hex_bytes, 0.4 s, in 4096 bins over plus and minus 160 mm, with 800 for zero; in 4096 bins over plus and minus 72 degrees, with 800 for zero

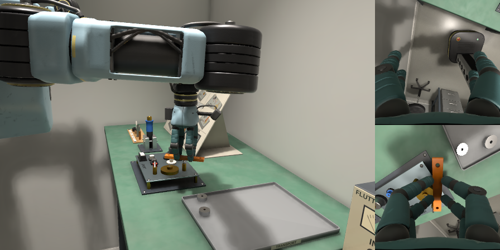R -2 272 718, 0 100 -1, -19 -1 -98, 11, tips 19 -13 131, 19 14 131, -19 13 131, -19 -14 130. L -405 100 1032, 0 100 0, 58 0 -81, 112, tips 19 66 131, 19 -66 131, -19 -66 131, -19 66 131. Base. Camera 373, 0 26 97, 100 -2 0

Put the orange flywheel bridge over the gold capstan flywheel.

6B66AF883805805601FFF8008008008008008008008008008008008008007FB802800800800000800800800800800800800800800800800800800800800
